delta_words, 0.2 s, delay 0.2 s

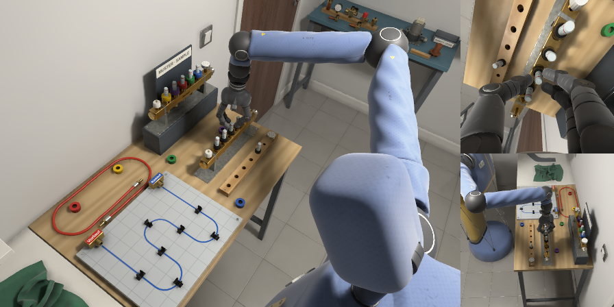R 99 950 1006, 1 100 0, -98 1 18, 17, tips 0 -20 177, 15 19 178, -15 19 178. Camera 1118, 7 75 66, 100 -9 0

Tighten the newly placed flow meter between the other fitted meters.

R away 4 tipnear 1 ccw 44 close 1t500500500i500500500m500500500
